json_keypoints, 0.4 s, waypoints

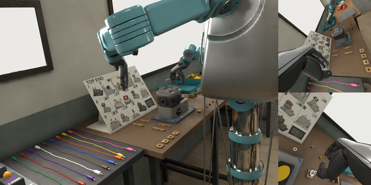R 465 -286 140, -2 0 -100, 96 -29 -1, 15, tips 17 26 107, 18 68 108, 7 44 74. L 390 269 275, 0 0 -100, -57 82 0, 18, tips 15 -30 124, 21 -63 126, 4 -63 126. Base. Camera -250 957 498, 61 -74 -26, -79 -61 -10
{"right": {"points": [467.1, -285.4, 260.3, 448.3, -280.6, 140.5, 482.2, -291.0, 140.0], "thumb": [16.8, 25.7, 106.6], "index": [17.5, 68.2, 107.7], "middle": [6.5, 43.9, 74.4]}, "left": {"points": [390.5, 269.0, 395.4, 379.5, 284.7, 275.5, 401.3, 253.4, 275.4], "thumb": [15.0, -30.0, 124.2], "index": [20.8, -62.9, 125.7], "middle": [3.7, -63.5, 125.5]}, "base": [0.0, 0.0, 0.000]}

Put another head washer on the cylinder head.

{"right": {"points": [477.0, -376.8, 228.8, 461.5, -368.3, 108.8, 492.7, -384.9, 108.8], "thumb": [16.7, 25.6, 106.6], "index": [17.6, 68.3, 107.7], "middle": [6.5, 44.0, 74.3]}, "left": {"points": [390.5, 268.9, 395.5, 379.4, 284.9, 275.5, 401.4, 253.2, 275.4], "thumb": [15.0, -30.1, 124.2], "index": [20.8, -63.1, 125.7], "middle": [3.7, -64.4, 125.6]}, "base": [0.0, 0.1, 0.000]}
